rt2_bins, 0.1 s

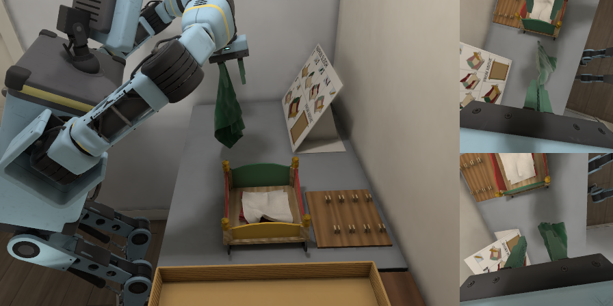R 527 -26 1105, 13 -3 -99, -97 21 -13, 40. L 526 136 1128, 13 -37 -92, -97 15 -19, 2. Base. Camera 351 -964 1527, 12 81 -58, 98 -20 -7

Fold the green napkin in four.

0 128 128 128 128 128 128 162 128 128 128 128 128 128 255 128 128 128
